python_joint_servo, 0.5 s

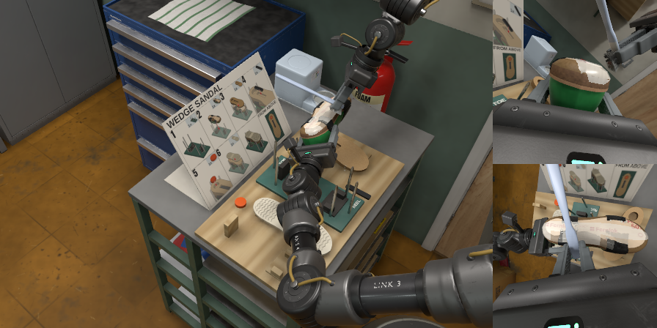R joints 112 36 -114 118 -52 -3 -26, 536 -160 329, 29 30 -91, 34 -92 -20, 17. L joints 49 17 -78 83 -4 13 -103, 556 -124 241, 24 -97 -2, -86 -22 46, 73. Torso joints 876. Base. Camera 251 726 1096, 36 -56 -74, -85 -53 0
right.servo_j([1.955, 0.622, -1.982, 2.054, -0.913, -0.057, -0.460])
right.gripper.move(0.017)
left.servo_j([0.852, 0.300, -1.365, 1.453, -0.062, 0.225, -1.792])
left.gripper.move(0.073)
torso.move(0.876)
base.move(0.000, 0.000, 0.000)

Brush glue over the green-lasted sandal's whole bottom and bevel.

right.servo_j([2.033, 0.708, -2.037, 2.217, -1.042, -0.220, -0.423])
right.gripper.move(0.000)
left.servo_j([0.849, 0.298, -1.364, 1.454, -0.057, 0.226, -1.793])
left.gripper.move(0.065)
